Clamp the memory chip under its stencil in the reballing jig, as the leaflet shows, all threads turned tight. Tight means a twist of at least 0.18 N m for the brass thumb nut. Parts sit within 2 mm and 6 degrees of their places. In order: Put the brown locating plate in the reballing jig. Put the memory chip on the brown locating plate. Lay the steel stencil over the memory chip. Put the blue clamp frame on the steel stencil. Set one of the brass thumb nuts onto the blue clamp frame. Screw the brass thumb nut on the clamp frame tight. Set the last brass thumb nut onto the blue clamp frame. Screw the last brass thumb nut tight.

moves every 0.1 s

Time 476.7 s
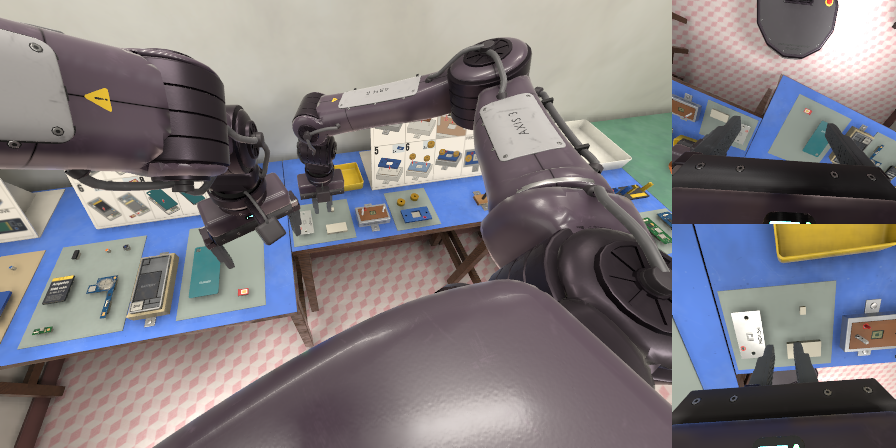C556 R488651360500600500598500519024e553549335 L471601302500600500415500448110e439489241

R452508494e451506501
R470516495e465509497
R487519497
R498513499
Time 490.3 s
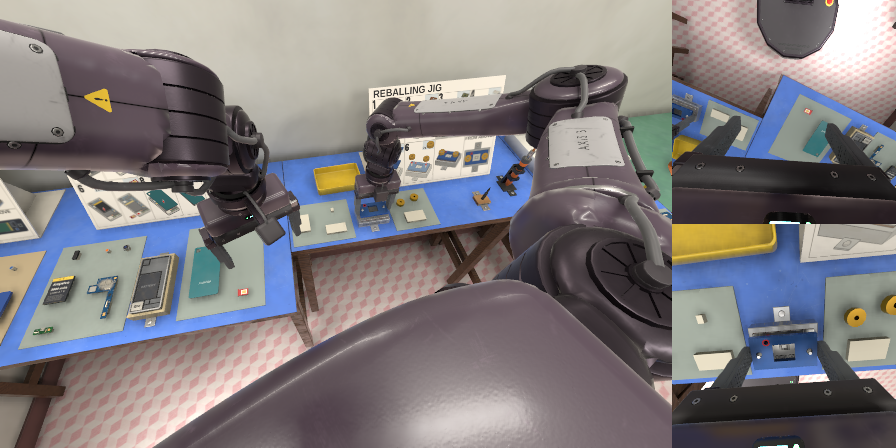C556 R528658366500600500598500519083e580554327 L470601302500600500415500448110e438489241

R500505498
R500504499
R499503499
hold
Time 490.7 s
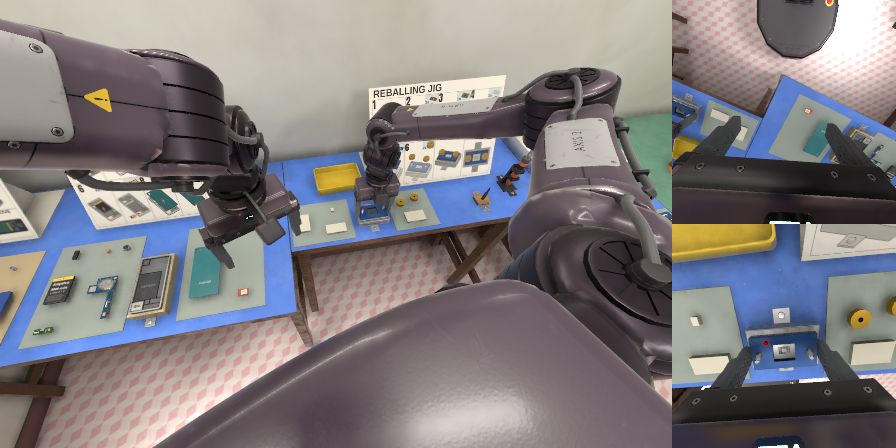C556 R528660366500600500598500519083e580555327 L470601302500600500415500448110e438489241

R500500498
hold
hold
R500499499500500500510
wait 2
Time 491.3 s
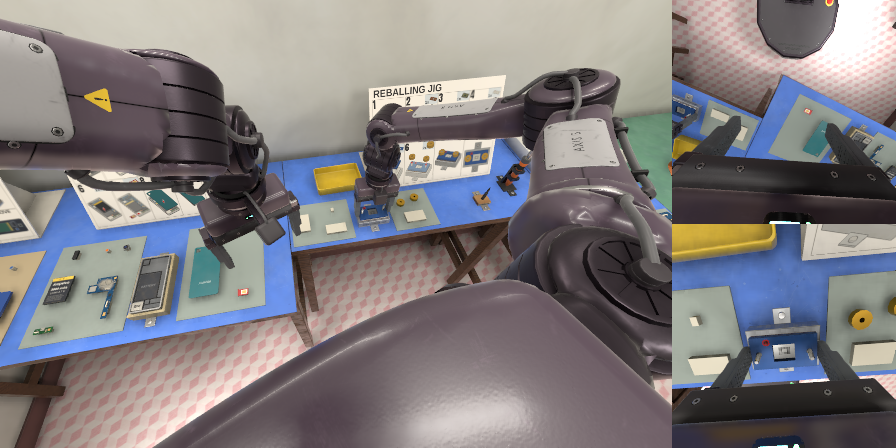C556 R528661366500600500598500519083e580555327 L470601302500600500415500448110e438489241

hold
hold
hold
hold
hold
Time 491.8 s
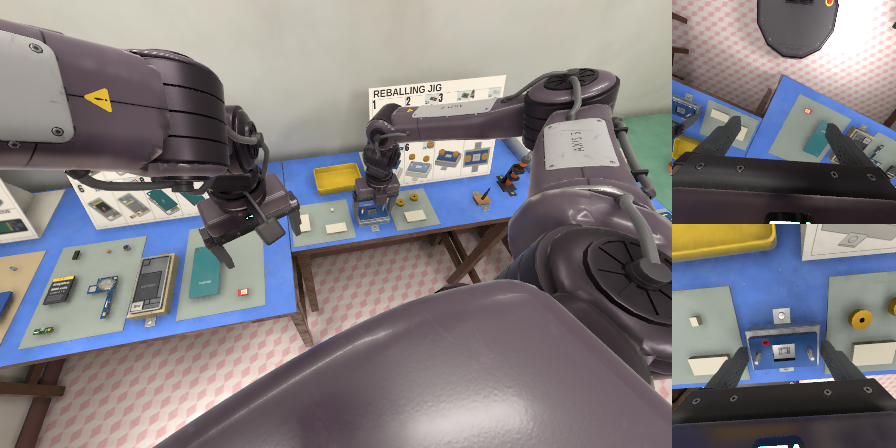C556 R528661366500600500598500519093e580555327 L470601302500600500415500448110e438489241

R502484499501498500500
R507471502500492500500
R523475511500475500500
R539486519500458500500
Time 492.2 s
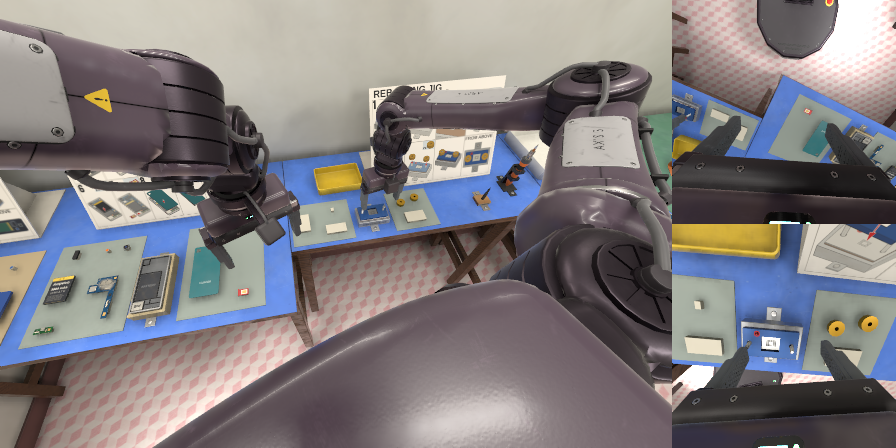C556 R535652370500600500590500544093e584552325 L470601302500600500415500448110e438489242

R546496522500452500500
R544503521500452500500e505496497 Le501502502
R530512515500466500500
R514517507500483500500
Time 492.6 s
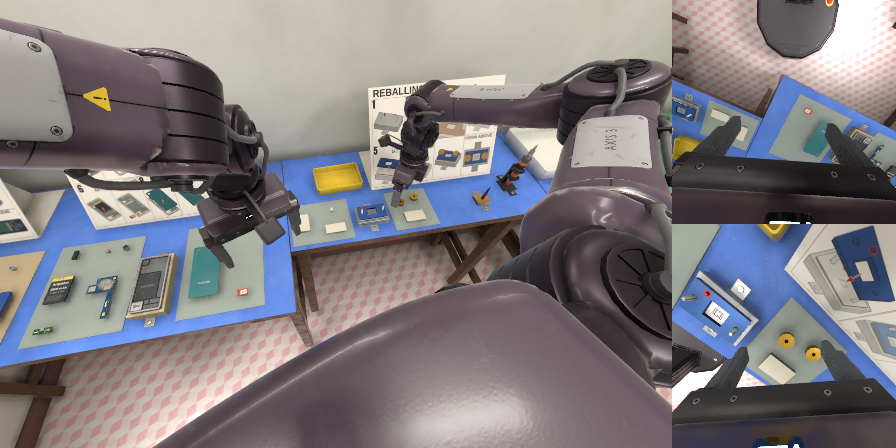C556 R550655378500600500551500586093e587550323 L470601302500600500415500448110e438489241

R505513500500494499500
R501504499
R500499499501500500500
hold
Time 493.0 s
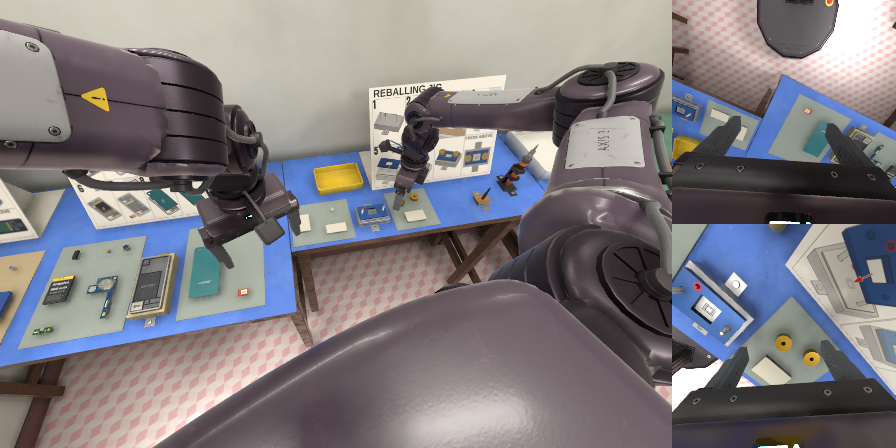C556 R552658378500600500548500588093e587551324 L470601302500600500415500448110e438489241

R500499498500500500460
R499501498500500500460
R499503499500500500460
R499504499500500500460
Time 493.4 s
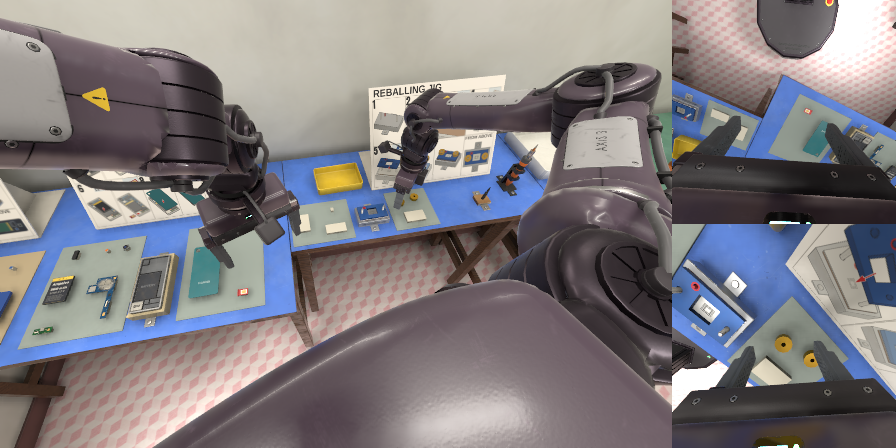C556 R551659378500600500548500588068e586552324 L470601302500600500415500448110e438489241

R500503498500500500461
R500503498
R500504499
R499504499
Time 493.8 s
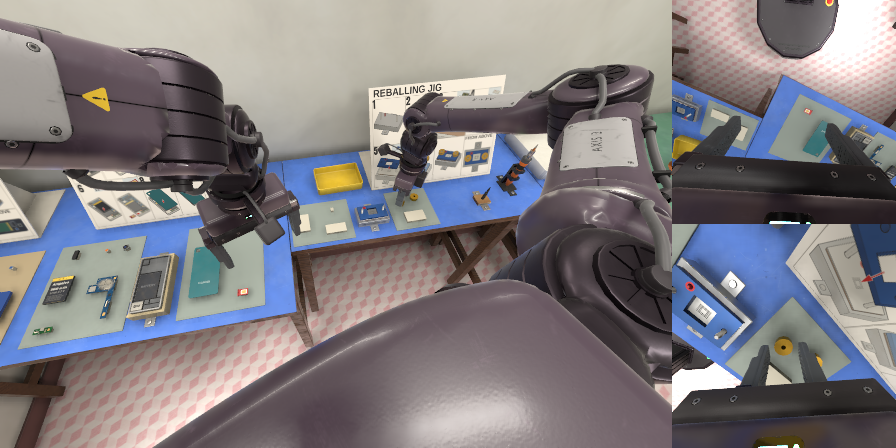C556 R551661378500600500548500588036e585552324 L470601302500600500415500448110e438489241

R500503498
R500503498
R500504499
R500504499
